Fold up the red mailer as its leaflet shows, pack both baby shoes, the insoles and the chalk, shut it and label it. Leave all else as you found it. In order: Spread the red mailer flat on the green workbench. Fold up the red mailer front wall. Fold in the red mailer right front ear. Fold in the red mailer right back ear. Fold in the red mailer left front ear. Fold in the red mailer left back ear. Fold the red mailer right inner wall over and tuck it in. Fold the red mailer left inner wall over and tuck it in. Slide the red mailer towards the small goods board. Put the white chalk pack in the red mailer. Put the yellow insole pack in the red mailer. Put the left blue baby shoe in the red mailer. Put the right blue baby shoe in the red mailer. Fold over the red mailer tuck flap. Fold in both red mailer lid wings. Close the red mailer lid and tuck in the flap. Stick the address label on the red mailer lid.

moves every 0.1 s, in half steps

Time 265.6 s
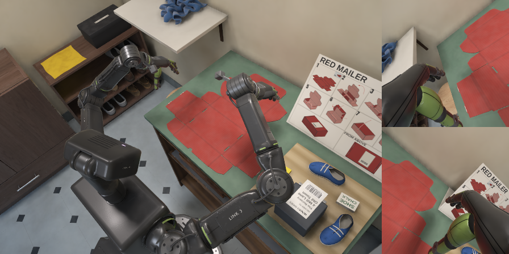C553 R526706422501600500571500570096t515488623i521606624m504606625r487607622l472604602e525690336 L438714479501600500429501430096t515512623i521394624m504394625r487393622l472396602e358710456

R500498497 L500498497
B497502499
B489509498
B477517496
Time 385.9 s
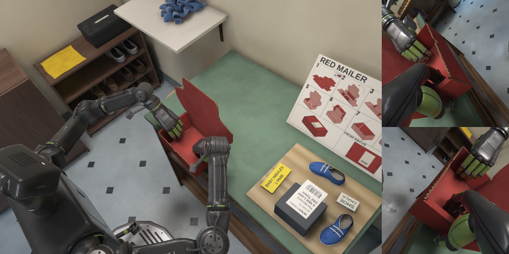C553 R472753397511599499434508575052t515514624i521582625m504581625r487581621l473583610e478720309 L438750434511599512437498578024t516469623i521430625m504430625r487432622l473432609e349723451

L495500509487502491500t501489497i500512497
Ri500500501 L496498507487502491500t501489497i500513497m500506498l500501500
Ri500500501 L496498507488502489500t501488497i500515497m500507498r501505499l500502500
L493498507490500491500t501487496i499515496m500507498
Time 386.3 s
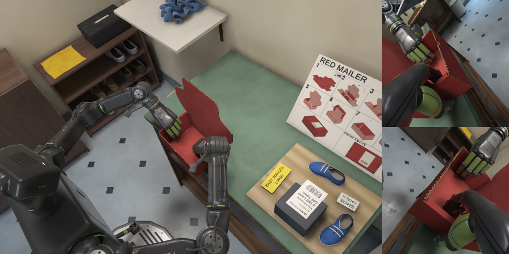C553 R472753397511599500434507575052t515514624i521581625m504581625r487581621l473583610e478720309 L437750434518598502439510579021t516467622i521431626m504431625r487432622l473434609e346727451

L495498506493500493500t501486496i499516496m500507498
Lt501485495i499516495m500508497r500505498l500502500
Lt502485495i500515496m500507498r500505498l500501500
L500498500501500501500t502485494i500515495m500507498l500501500
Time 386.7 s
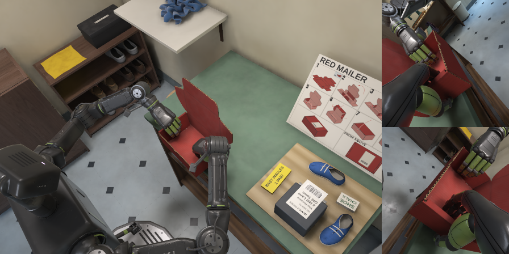C553 R472753397511599499434508574051t515514624i521580625m504581625r487581621l473583610e478720309 L437750435521598499439514578014t516464622i520435625m504435624r488435621l473436609e344728451

L501498499507498507500t502484494i500514495l500501500
L503500497515496511500t502483494i499514496m501506499
L504500496517496511500t502483494i499514496r500503500l500501500
L503502494520496510500t502481492i499514495m500506498l500501500
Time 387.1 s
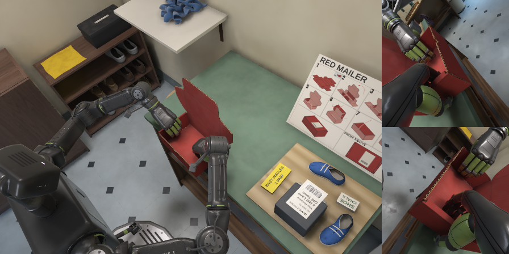C553 R472753397511599499434508574051t515514624i521580625m504581625r487581621l473583610e478720309 L437750435515599509437503578008t516462622i520440624m504439624r488438620l473437609e346725451

L504506496519496512500t502479491i500515495m500506498l500501500
L504506496517496511500t503478490i500514495m500506498r500502500l500501500
Ri501502501 L504504496512498508500t503477490i500514495l500502500
Lt503476489i499515494m500506498r500502500
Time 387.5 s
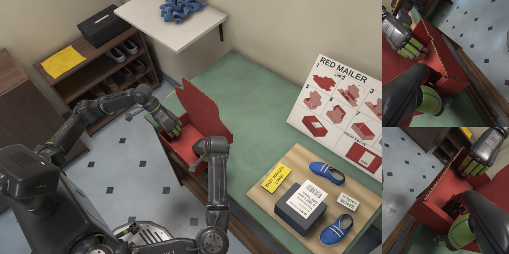C553 R472753397511599499434508574051t515514624i521580625m504581625r487581621l473583610e478720309 L437750435507597521435489575004t516461622i521443624m504441623r488440621l473438609e350722451

Lt504474488r500502500
Ll500502500
hold
Lr500503499
L501506499501500501500
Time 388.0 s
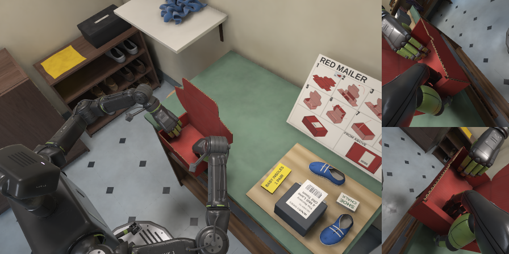C553 R472753397511599499434508575051t515514624i521580625m504581625r487581621l473583610e478720309 L437750435507597522435488575004t516461622i520443624m504442623r487442621l473441609e350722451

Ri501502501 L503508497507498507500l500501500
L506510497513496512500
L506512497516496515500
L506512497516496515500
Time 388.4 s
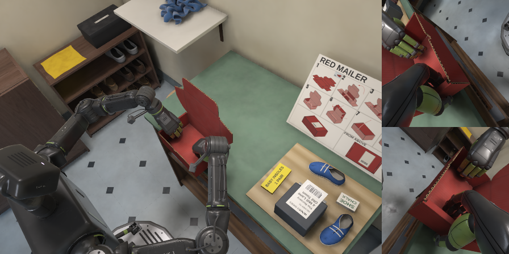C553 R472753397511599500434508575051t515514624i521580626m504581625r487581621l473583610e478720309 L437750434499595531435475572004t516462623i520443624m504442623r487442621l473442609e354719450

Ri501502500 L504512498510498509500i500514495l500501500
hold
hold
L500510500t502480492i499510497m500502500
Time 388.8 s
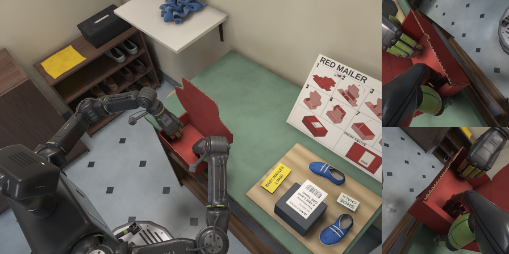C553 R472753397511599499434508575052t515514624i521581625m504581625r487581621l473583610e478720309 L437750434497594534435472571005t516463623i521444624m504443623r487443620l473443609e356718450

L500508500t501488496i500506498m500501500r500501500
L501508501t500495499i500502499r500501500e499494501
L503506503501500499500t501500500i500499500m500499500r500499500l500499500
L503502506502502489500r500499500
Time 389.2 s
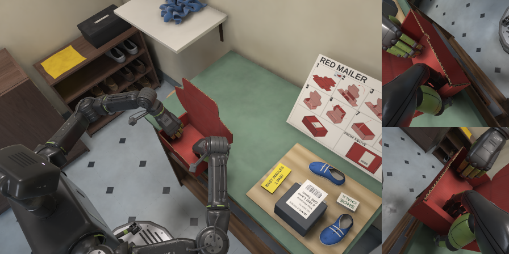C553 R472753397511599500434508575052t515514624i521581625m504581625r487581621l473583610e478720309 L437751434498594535435473571008t516465624i521442624m504442623r487442621l473442609e355717450

Ri500501501 L508500510502506477500t500499499
L509496511503508470500
L510494512504508466500t499498499
L512496511504508463500i500502499
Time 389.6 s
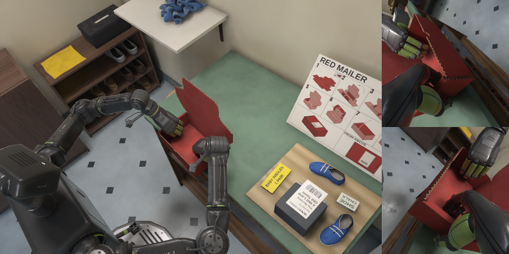C553 R472753397511599499434508575051t515514624i521580625m504581625r487581621l473583610e478720309 L440750437522590537434486574009t516465623i521441624m504441623r487442621l473442609e347721452

L512496511503508464500t499500501i500499501m500497502r500502501l499500500
L510496512503508467500t499496499i500501500m500498501
L510496509504506469500t500493499m500499501
Ri500502501 L507500507505504480500t500493498i500502499
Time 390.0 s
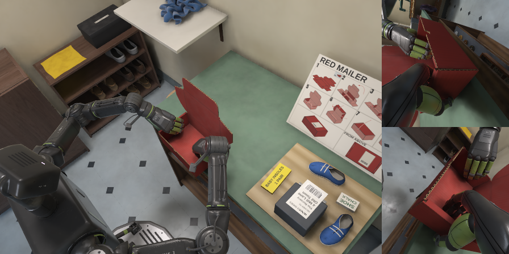C553 R472753397511599499434508574051t515514624i521580625m504581625r487581621l473583610e478720309 L443749439544581538436499577009t516464624i521442625m504439625r487442622l472442609e338727452

L504500501504502490500t500493498i500503499m500502500r500502499l500501500
L504502498503500494500
hold
L503500500501500499500
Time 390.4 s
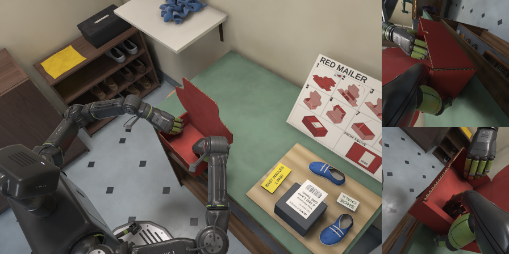C553 R472753397511599499434508575051t515514624i521580625m504581625r487581621l473583610e478720309 L443749440548579539437500577007t516464624i521443624m504441625r487443622l472442609e336728452

Ri501503501 L503502500t499494498i500501500
L504508501504500496500
L507516501508500491500
L507522501508500488500
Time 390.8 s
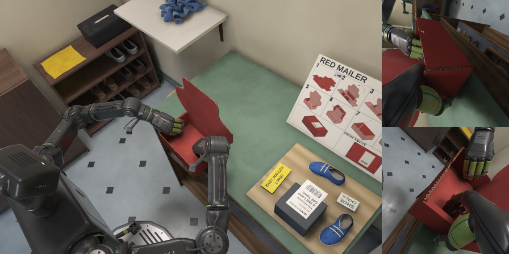C553 R472753397511599499434508575051t515514624i521580625m504581625r487581621l473583610e478720309 L444750440552574542437500578007t515464623i521443625m504441625r487443621l472443609e334729452

L506522503508500488500
Lt500493498i500502499
Ri502502501
hold
Li500501500
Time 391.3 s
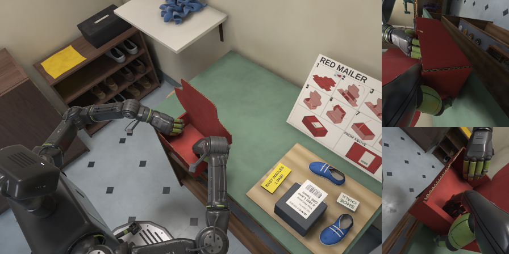C553 R472753397511599500434508575051t515514624i521580626m504581625r487581621l473583610e478720309 L444750440554572544437501577007t516465624i521444624m504441625r487443621l473443609e333730451

hold
Lt500493498
Ri501501500r500498500l500498500 Lt500491498
R504522490498500496500t500505500i500497500m500499500 L499518499496502507500t500490497i500502499
R504516484501502496500t500508500i500495500m500498500r500495500l500496500 L494514495487502518500m500501500
R503512481504502496500t500511499i500493499m500497499 L493508493483500522500t503491497i500503499
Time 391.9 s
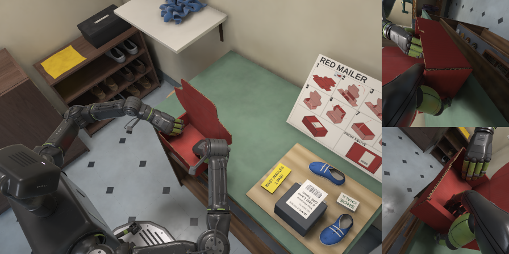C553 R472753396512599503435506576047t515519624i520582626m504579625r487577621l473580610e479721307 L443751440547579538437500577006t513464623i521443624m504442625r487443622l472443609e335729452

R502506480505502494500t500505500i501493500m500498500r500496500l500496500 L490498491481500523500
R502500477505504494500t500507499i501490499m500497500r500497500l500496500 L487494488481502523500t505491498i500504499r501502499l500501500
R499496480507504495500t500506499i500491499m500496500r500496500l500495500 L487492488481502523500
R498492485508502497500t500507499i500493499m500496500r500496500 L487490491480500525500i499506498m500502499
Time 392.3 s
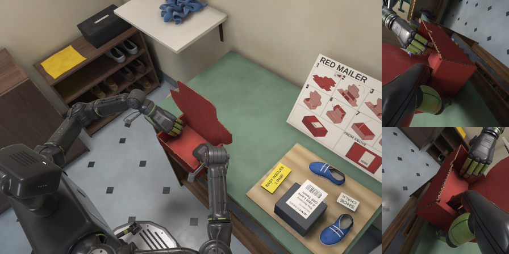C553 R473753392514599508437503578031t515527623i521572624m504575625r487573621l473574609e479722300 L440751437532591526437500578006t516462624i521442625m504441625r488443621l473443609e340726452

R501488487508502497500t500502500i500497500m500496500r500495500l500496500 L488488492480500525500r500501500
R500490492t500503500i500497500m500496500l500496500 L490488491481500523500i499508497l500501500
R498494496503500500500t500499501i500498501m500496500r500496500l500496500 L490488491483500522500
R497496497t500499501i500498501m500496500r500496500l500496500 L493492493489500515500
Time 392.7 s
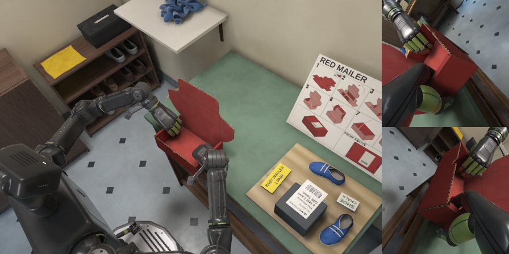C553 R473751391515598512437500578025t515529623i521568625m504570625r488568621l473570610e479722296 L438749435516598512437500578005t517462624i521442625m504442624r488444621l473444609e346723451

Ri500498501m500496501r500497500
R499496499i500497500m500496500
Ri500499500m500501500r500497500l500497500 L497498500500500500500
Rt500506499i500497499m500499499
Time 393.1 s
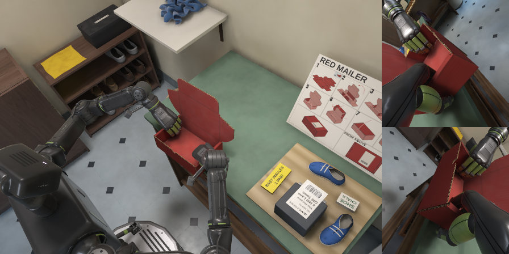C553 R473751391515598512437500578023t515528624i521566625m504567625r488565621l473567610e479722296 L438749435515598512437500578005t517462624i521442625m504442624r488444621l473444609e347723451

R499498499t501510498i500495499m500498500
Rt501510498i500495499m500497500
Rt499498501i500498500m500497500
Rt499496501i500502501m500501500r500498500l500498500
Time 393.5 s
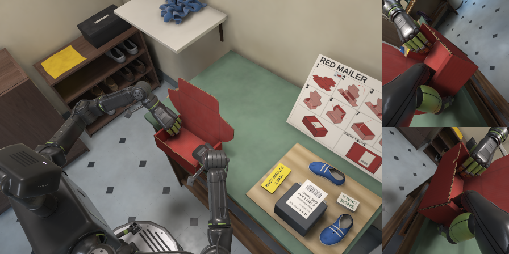C553 R473751391515598512437500578014t516534623i521562625m504565625r488563621l473565610e479722296 L438749435515598512437500578005t517462624i521442625m504443624r488444621l473444609e347723451

Rt500501500i500501500m500501500 Lt500491497
Rt501508498i500497499m500498499r500501500l500500499
Rt501509498i500495499r500501500l500501500
Rr500498500l500498500
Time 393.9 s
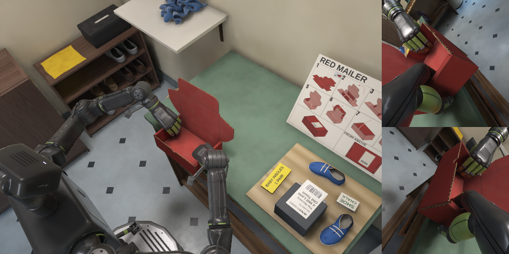C553 R473751391515598512437501578009t516537623i521559624m504563624r487563621l473565609e479722296 L437749435515598512437500578005t516462624i520442625m504443624r488444621l473444609e347723451

Rt500506498m500498500r500496500l500497500
Rt500506498r500496500l500496500 Lm500500501
R499496499i500499499r500498499l500499500
Rm500499500r500498499l500499500
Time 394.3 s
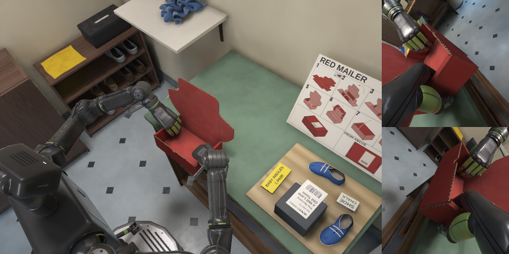C553 R473751391515598512437501578008t516537623i521558624m504562624r487561622l472562610e479722296 L438749435515598512437500578005t516462624i520442625m504442625r488444621l473444609e347723451

R501496501t500507498i500499500l500498500 L500498500t500492497m500501499
R508496510500498500500 L508498510500494500500
R514496518500496500500 L515498519500490500500
R518496522500494500500i500498500m500499500 L511500515
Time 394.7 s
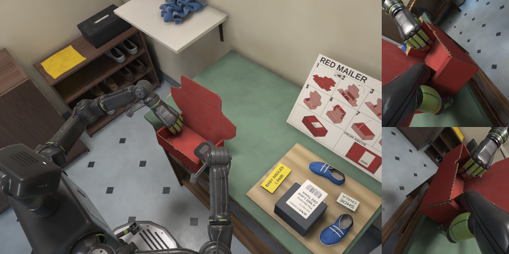C553 R475750394515598512435501576007t516537623i521558624m504561624r487561622l472562610e479722299 L440749438514598512434500575005t516463624i520442625m504442624r488444621l473444609e348723451

R516498520501494499500l501497499 L502498504500498500500
R509498511
Rt500508498i500498499m500499500
R500496500l500499500
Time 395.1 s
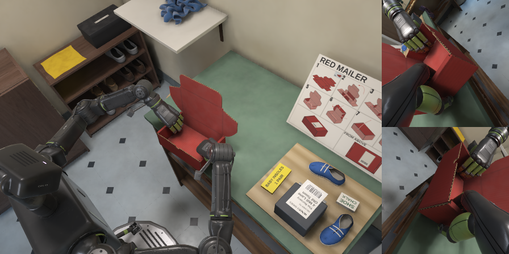C553 R477750396515598512433501574007t516537623i521557624m504560624r487561622l472562609e479722302 L440749438514598513434500575005t516463624i520442625m504442624r488444621l473444609e348723451

hold
hold
Rm500499500l500498499
R497496497i500498500l500497499
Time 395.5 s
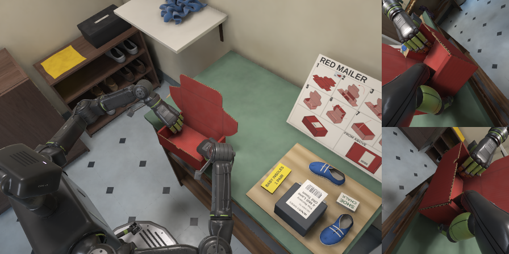C553 R477750396515598512433501575007t515537623i521557624m504560624r487561622l472562610e479722302 L440749438514598513434500575005t516463624i520442625m504442624r488444621l473444609e348723451

hold
Rt501509497l500499500
Ri500497499
Rl501498500
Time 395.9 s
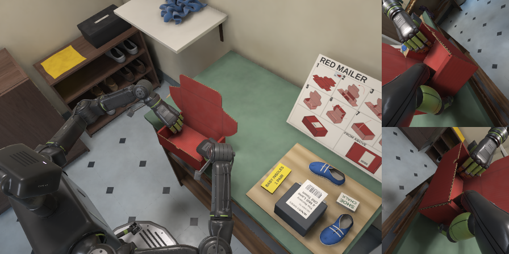C553 R477750396515598512433501575006t516537623i521557624m504560625r487561622l472563610e479722302 L440749438514598513434500575005t516463624i520442625m504442624r488444621l473444609e348723451

hold
B502498500
Rl500498499 B509490500
B519480500
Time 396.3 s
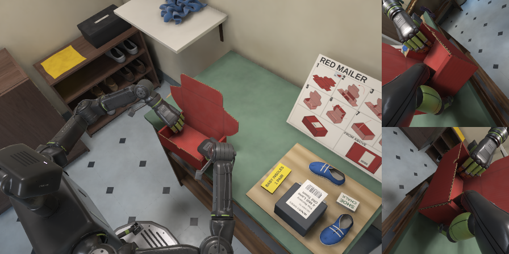C553 R478750396516598512433501575006t516537623i521557624m504560625r487561622l473562610e481722302 L441749438515598512434500575005t516463624i520442625m504442624r488444621l473444609e350723451

B529471500
Rl500499500 L508500497 B536464500
B540459500
B541458500
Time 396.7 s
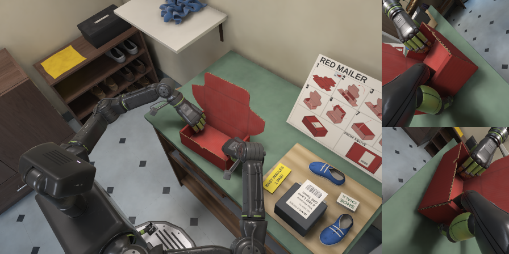C553 R504750394515598512433501575006t516537623i521557624m504560625r487561622l472563610e502722300 L467749436514598513434500575005t516463624i520442625m504442624r488444621l473444609e372723449

B540459500
B536463500
B530470500
B522478500
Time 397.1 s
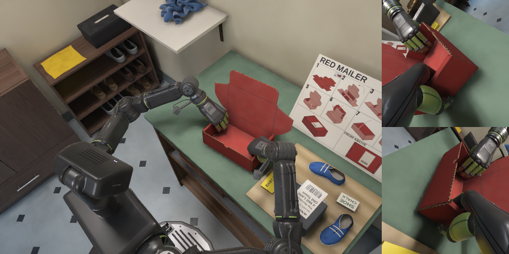C553 R526750392515598513433500575006t516537623i521557624m504560625r487561622l472563610e525722299 L488749434514598513434500575005t516463624i520442625m504442624r488444621l473444609e394723448

Rt501509497 B511488500
hold
Rm500498499
R496496499500502500500
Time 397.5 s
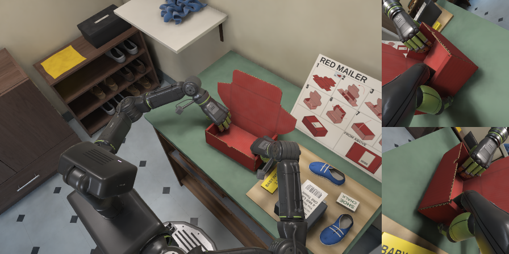C553 R526750392515598513433501575006t516537623i521557624m504560624r487561622l472563610e529722298 L489748434514598513434500575005t516463623i520442625m504442624r488444621l473444609e397722448

R503500500
Ri500496499m500499500
hold
Rr501499500
